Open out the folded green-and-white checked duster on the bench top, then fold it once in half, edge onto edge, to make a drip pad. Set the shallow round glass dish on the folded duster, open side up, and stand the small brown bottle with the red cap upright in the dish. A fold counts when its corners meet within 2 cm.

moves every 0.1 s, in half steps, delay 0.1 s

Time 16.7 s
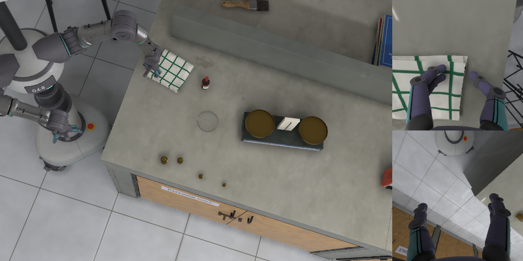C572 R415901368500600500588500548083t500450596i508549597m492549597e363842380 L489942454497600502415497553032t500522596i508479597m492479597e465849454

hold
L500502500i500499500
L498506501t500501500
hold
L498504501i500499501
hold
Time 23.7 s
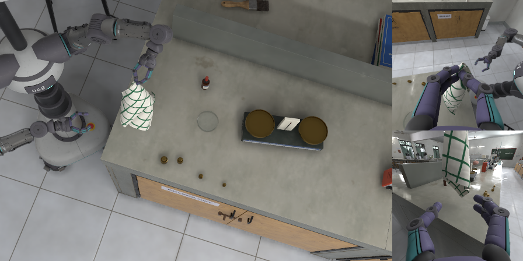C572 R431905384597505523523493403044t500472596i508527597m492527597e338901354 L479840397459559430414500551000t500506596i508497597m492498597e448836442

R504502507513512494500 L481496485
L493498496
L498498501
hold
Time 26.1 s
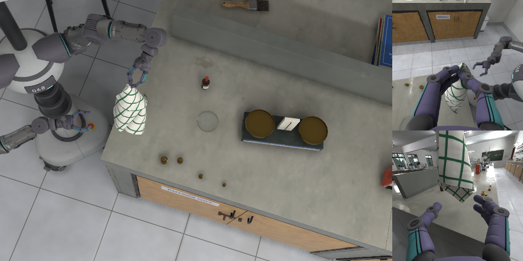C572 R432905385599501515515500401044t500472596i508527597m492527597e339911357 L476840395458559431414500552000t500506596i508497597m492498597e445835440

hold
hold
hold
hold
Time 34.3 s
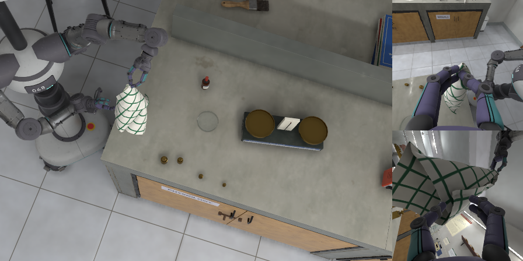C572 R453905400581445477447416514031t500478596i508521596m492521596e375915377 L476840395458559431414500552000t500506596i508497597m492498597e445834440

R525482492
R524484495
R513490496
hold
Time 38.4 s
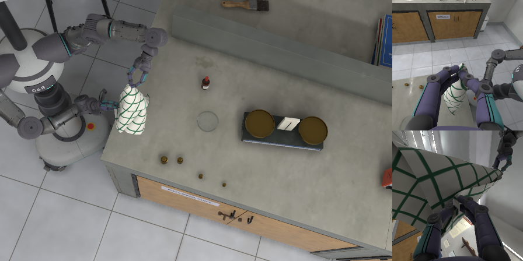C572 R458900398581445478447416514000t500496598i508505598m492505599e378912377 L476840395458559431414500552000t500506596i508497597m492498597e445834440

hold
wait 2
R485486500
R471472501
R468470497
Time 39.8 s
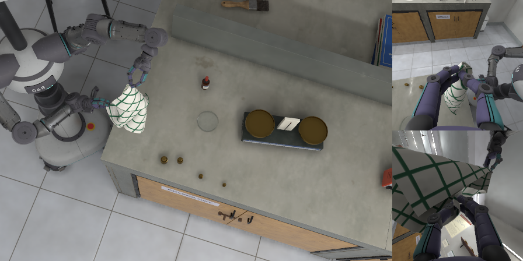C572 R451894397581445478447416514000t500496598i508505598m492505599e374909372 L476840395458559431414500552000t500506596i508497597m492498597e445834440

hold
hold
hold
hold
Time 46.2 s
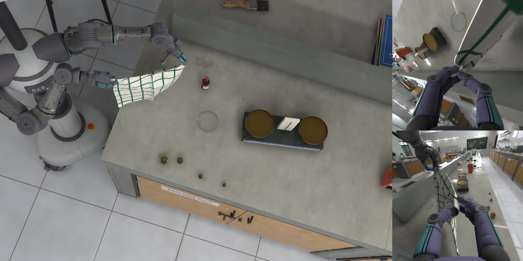C572 R458867409599516496496500400000t500496598i508504598m492504598e385892377 L519867431553584487442547566000t500506596i508497597m492501596e441835435

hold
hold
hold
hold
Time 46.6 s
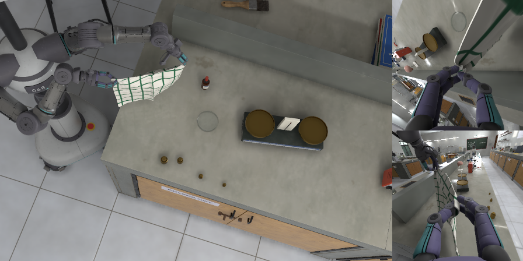C572 R458867409599516496496500400000t500496598i508504598m492504598e385892377 L519867431553584487442547566000t500506596i508497597m492501596e441835435

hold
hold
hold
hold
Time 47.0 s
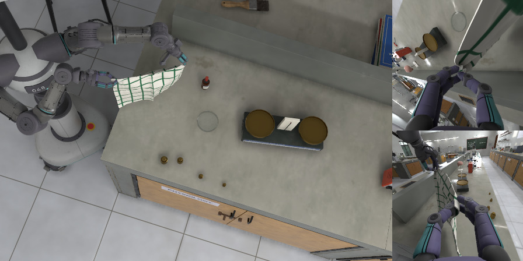C572 R458867409599516496496500400000t500496598i508504598m492504598e385892377 L519867431553584487442547566000t500506596i508497597m492501596e441835435

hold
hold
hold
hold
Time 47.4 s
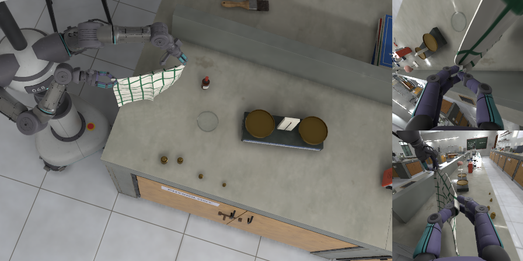C572 R458867409599516496496500400000t500496598i508504598m492504598e385892377 L519867431553584487442547566000t500506596i508497597m492501596e441835435

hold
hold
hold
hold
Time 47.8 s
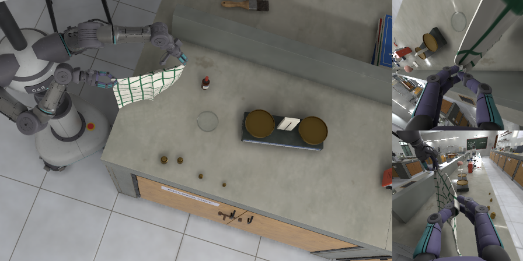C572 R458867409599516496496500400000t500496598i508504598m492504598e385892377 L519867431553584487442547566000t500506596i508497597m492501596e441835435

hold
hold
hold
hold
R510504472499502498500e485490479 L510504470498502499500
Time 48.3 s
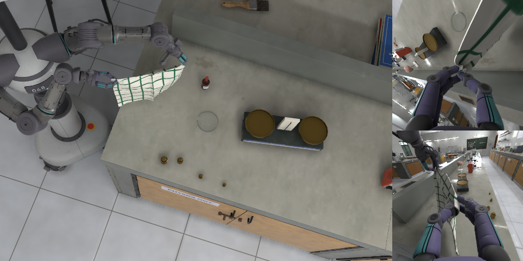C572 R458867409599516496496500400000t500496598i508504598m492504598e385892377 L519867431553584487442547566000t500506596i508497597m492501596e441835435

R520508442499506496500e474474464 L519508440496504495500
R527512418501510496500e473484466 L527512418496506493500
R530514407501512496500 L530514407494506494500
R533514402498512494500 L533514404492506494500
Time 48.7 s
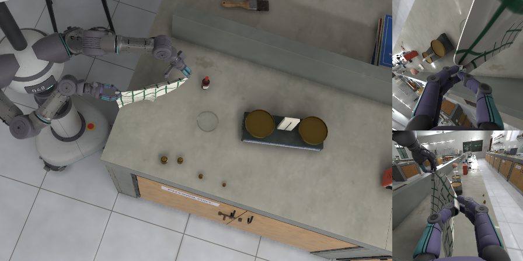C572 R464870393598513489489500401000t500496598i508504598m492504598e380889371 L525870414556581482446552567000t500506596i508497597m492501596e446840429

R532516407498510494500 L532516407492506494500
R523524430501508496500 L523522430494506495500
R510530465 L511530467497504497500
R492536521500498500500 L494534523499500498500e481492493
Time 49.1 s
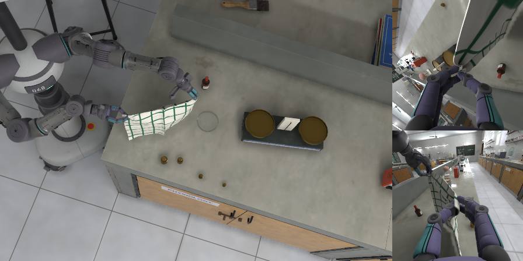C572 R469874378598510484483501401000t500496598i508504598m492504598e378891369 L530874399558578477451556566000t500506596i508497597m492501596e452848425

R475540570499490502500 L477538570505496503500
R467536592500482506500e498536507 L465536592509492508500
R467534596500478508500 L465534597509490510500
R468536593501476510500 L468538593510490512500
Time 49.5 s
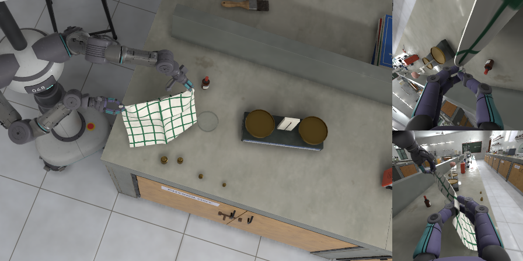C572 R464883393599513493493500400000t500496598i508504598m492504598e377898370 L525882414556581482446552566000t500506596i508497597m492501596e446843426

R469542591501474510500 L469544591508488514500
R470550587499474511500e501526510 L470550587508488514500
R471558582499474511500e500532513 L473558582508490514500
R475566575499474509500e498534513 L475566577508490512500
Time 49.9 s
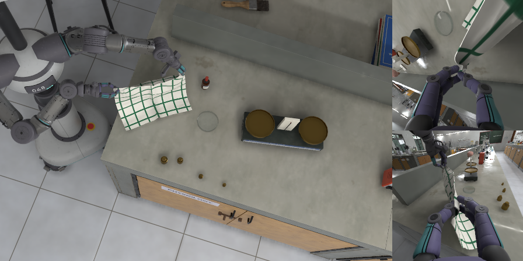C572 R456895415596522514515500401000t500496598i508504598m492504598e378905372 L517895436547588493435540564000t500506596i508497597m492501596e445838433

R477574570499476509500e496534514 L476572572506490513500
R477580563499478509500e492538515 L477580563506490513500
R480584558498478507500e491540517 L480584558504492511500
R482588551498480507500e489540520 L483588553504492511500
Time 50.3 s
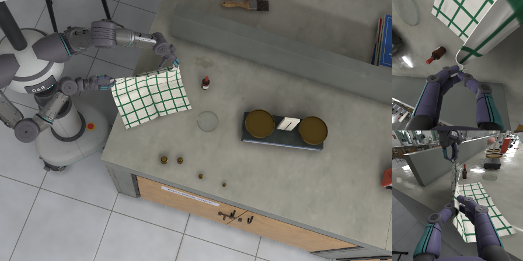C572 R451913430591528531532500405000t500496598i508504598m492504598e376913376 L512912451539592500427531561000t500506596i508497597m492501596e452839440

R483590547496482507500e488540522 L484590549503492510500
R485590540498484507500e487540525 L486590542502494508500
R488586535497486505500e485542526 L488586535502496508500
R491572526497490503500 L491570526502496506500
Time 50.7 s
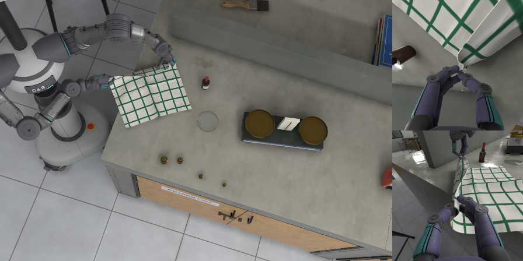C572 R448933439585533541544500410000t500496598i508504598m492504598e373922381 L509933461533594503422525558000t500505596i508497597m492501596e463847451

R493550519499494502500 L493550519501498504500
R497526509501496502500 L497526509
hold
hold
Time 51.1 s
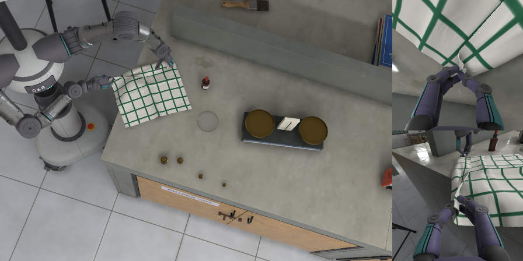C572 R447940442583534544547500412000t500496598i508504598m492504598e372925384 L508940463531595504421523557000t500505596i508497597m492501596e467851455

hold
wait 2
R494502514500494500500 L492500521
R490502528500488500500 L484504543
R490502530500486500500 L481506548
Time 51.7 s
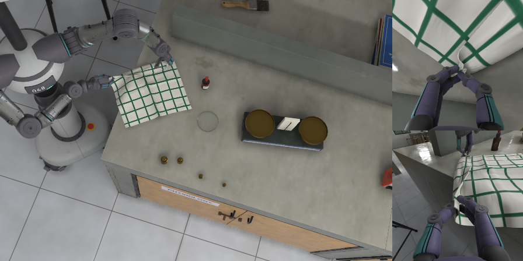C572 R446940444582534547550500413000t500496598i508504598m492504598e372925384 L507940466531595504421523557000t500505596i508497597m492501596e466851457

R492502523500488500500 L484504543
R493502512 L491502524
R497500505500498500500
L501498502500498500500
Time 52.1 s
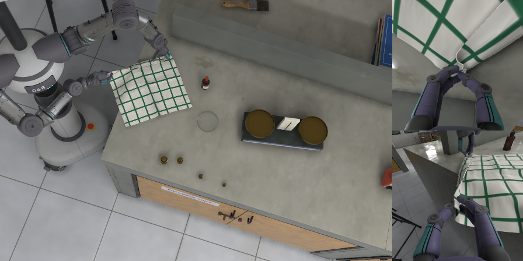C572 R444940448578534552555500417000t500496598i508504598m492504598e374924384 L504941474531595504421523557000t500505596i508497597m492501596e465851466

L500498500
hold
R501494498 L501496498
R506474486500504500500 L507474488499502502500
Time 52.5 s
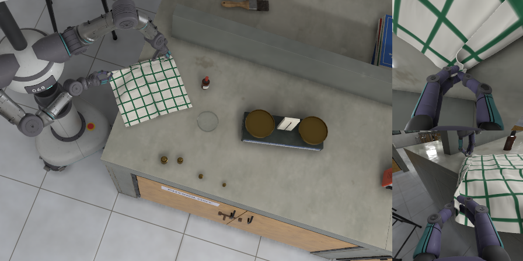C572 R444940448578534552555500417000t500496598i508504598m492504598e374924384 L504940473531595504421523556000t500505596i508497597m492501596e465850466

R512450471500510500500 L512452471495504504500
R516434457500518500500 L518436457493504504500e479472431
R522428447500524500500 L523428445493506504500
R527436437500528500500e504480484 L529434431491508505500
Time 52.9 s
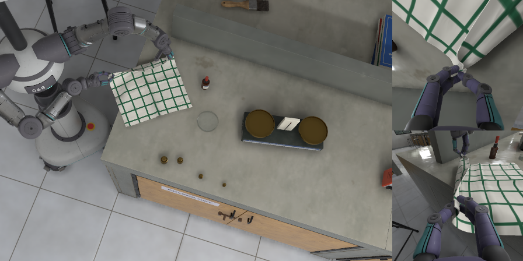C572 R449927439584534542544500410000t500496598i508504598m492504598e376917379 L508927464528596499422524558000t500505596i508497597m492501596e461845451

R529450431500534500500 L533448423489508504500
R532468427500536500500 L536466418489508504500
R534484425500536500500 L539486415489508504500
R534514425500534500500 L538516417491508505500
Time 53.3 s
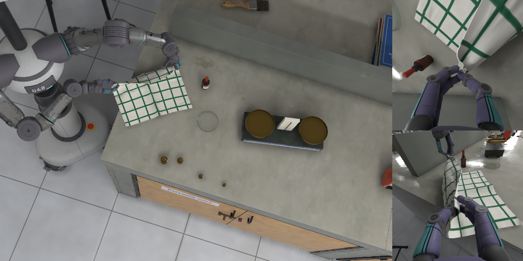C572 R455919425591534522523500403000t500496598i508504598m492504598e376915378 L515919448525596490425526561000t500505596i508497597m492501596e460845443

R532544426500532500500 L535544422491508505500
R531556430499528498500e488530516 L532554427491508505500
R527554437499524498500e492528521 L528552435493506504500
R520544450500520500500e497518518 L522542449495504504500
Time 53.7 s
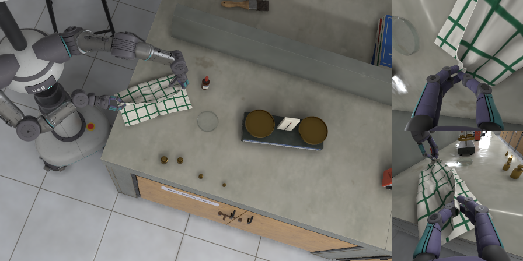C572 R463930407594534498498500400000t500496598i508504598m492504598e374920380 L523930430520596482428527564000t500505596i508497597m492501596e468859436

R514532464498514501500e502512514 L514530464495504504500
R507516483498508501500 L509516481
R503504495500502500500 L503504495
hold
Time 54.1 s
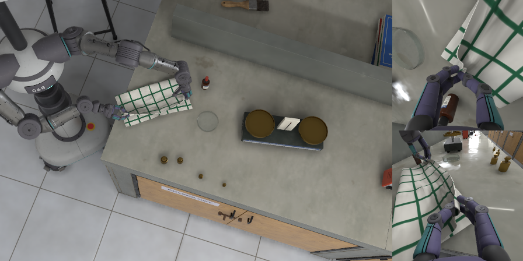C572 R465935402594534491491500400000t500496598i508504598m492504598e374922382 L526934425518596480428527564000t500505596i508497597m492501596e470865435

hold
hold
R499502498512504498500 L499502498
R501506498527510498500 L501504496
R501508496530512497500 L501506496
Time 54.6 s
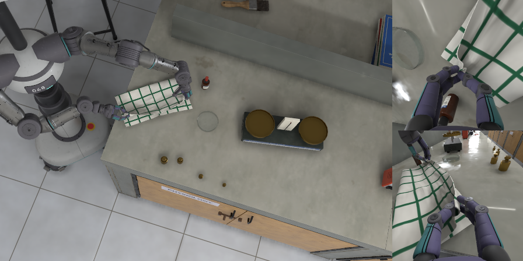C572 R465935402594534492490504401000t500496598i508504598m492504598e374922383 L526935424518596480428527564000t500505596i508497597m492501596e470865435

R501508496530512497500 L501506496
R503508495532512496500 L501504496
R503506495532512496500 L501504496
R501506496530510497500 L501506496
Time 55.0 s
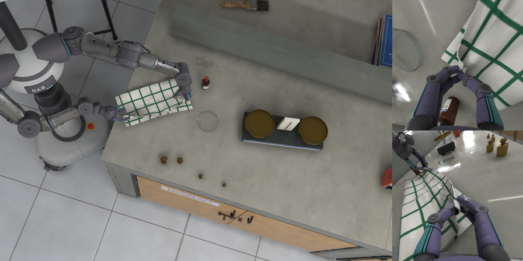C572 R466937400594534491480531407000t500496598i508504598m492504598e373926387 L526936423518596480428527564000t500505596i508497597m492501596e470867434

R501508498530510497500 L501506496
R501508498529510498500 L501506496
R501506496522510497500 L501504496
R501502498512506498500 L499502498
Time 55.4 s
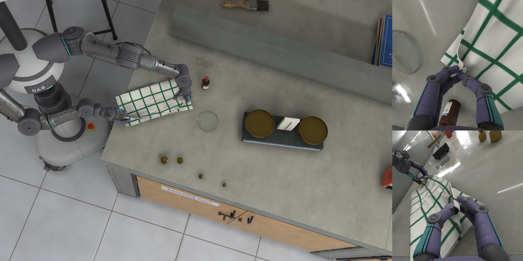C572 R466938400594534492474551418000t500496598i508504598m492504598e372929390 L526938422518596480428527564000t500505596i508497597m492501596e470868434

R500500500
L500500500
R500500500500500500500
hold
hold
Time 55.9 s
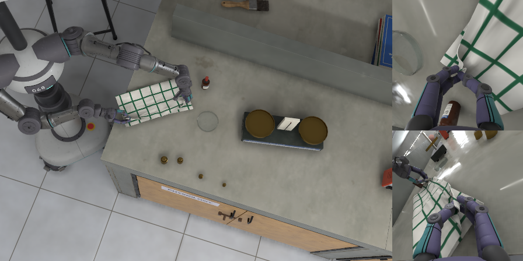C572 R466939399594534491473554420000t500496598i508504598m492504598e372929390 L526938422518596480428527564000t500505596i508497597m492501596e470869434

R498498501t500513494i500491496 Lt500494497
Rt500507495i500495497m500496497 Lt500497498i500502498m500498499
Rt500496497i500504498m500504498 Lt500505500i500494500m500490501
Rt500489498i500510499m500510499 Lt500510500i500489500m500485501
Rt500488498i500511499m500512499 Lt500511500i500488500m500486501
Rt500491500i500509500m500509500 Lt500507500i500492500
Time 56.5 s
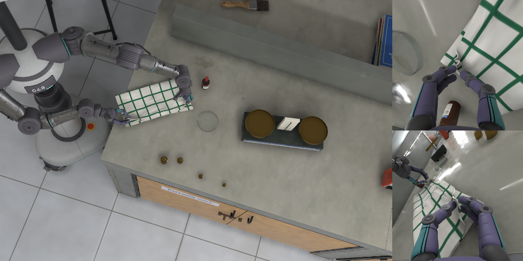C572 R466939399594534491473554420007t500491596i508509597m492509597e372929390 L526938422518596480428527564008t500511596i508491597m492492597e470869434

Ri500504500
hold
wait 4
R498498499 L499500498
R490494495 L506500492
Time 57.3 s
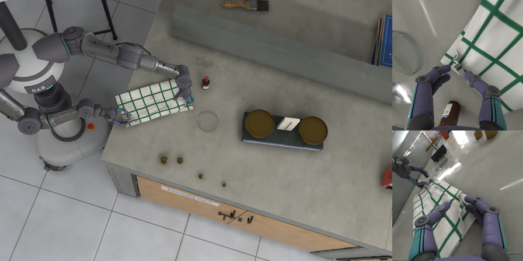C572 R466939399594534491473554420020t500484596i508515597m492515597e372929390 L526938422518596480428527564019t500516596i508485597m492485597e470869434

R481492491e483508491 L513502488
R478490488e479508487 L516504485
R476488489e480506483 L516504485
R471484488498496501500e478502475 L514498485
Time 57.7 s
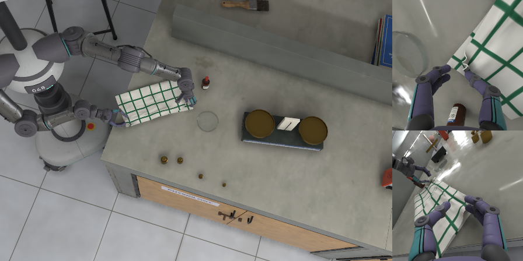C572 R462937397594534491473554420020t500484596i508515597m492515597e369930388 L529939419518596480428527564019t500516596i508485597m492485597e471872433

R466480485494492500500 L513490488
R454472480489488499500 L510480491
R443464478487486500500 L506470494
R433458472484482501500 L503454497
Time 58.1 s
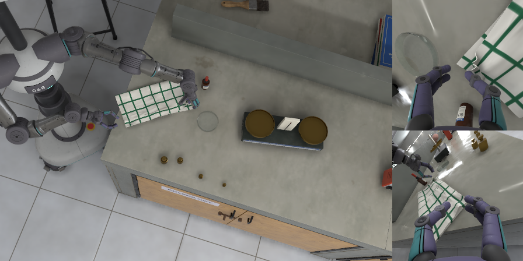C572 R453932393594534496479549415020t500484596i508515597m492515597e363929380 L532936417518596480428527564019t500516596i508485597m492485597e472876433

R426456470481480500500 L500444500
R429458472483482499500e432462443 L498440501
R437462473485484500500e440460455 L497440503
R452468479488488502500 L497448503
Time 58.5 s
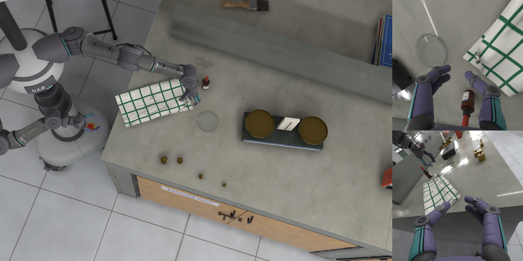C572 R436921386594534505492536407020t500484596i508515597m492515597e346919363 L532922417518596480428527564019t500516596i508485597m492485597e470868434

R464478486492492500500 L498462501
R481488493496494499500 L500480500
L500492500
hold
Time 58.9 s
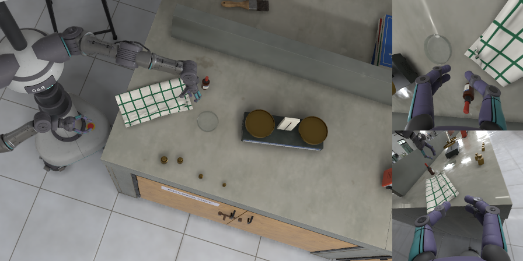C572 R431918384594534508496532405020t500484596i508515597m492515597e341915360 L532917417518596480428527564019t500516596i508485597m492485597e470866434

hold
L484522509500494500500t500498500i500502500m500502500e487486485
L467548516499486498500t500495500i500505500m500506500
L455562524501480498500
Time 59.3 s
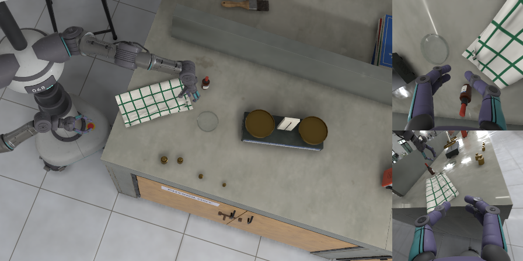C572 R431918384594534508496532405020t500484596i508515597m492515597e341915360 L528922418520596480425528560016t500514596i508487597m492486597e467863432

L446572529502476499500t500495500i500505500m500506500
L448568528502478499500t500495500i500505500m500506500
L458560521500482500500t500495500i500505500m500506500
L482550510500488500500t500495500i500505500m500506500
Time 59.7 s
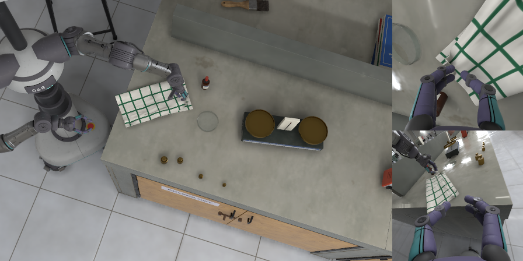C572 R431918384594534508496532405020t500484596i508515597m492515597e341915360 L519935423523596485418528549006t500509596i508492597m492492597e465860430

L504538499500494500500t500495500i500505500m500505500
L518524490m500502499
L525512486500498500500t500495498i500504498m500505498
L527504486t500494497i500505498m500506497
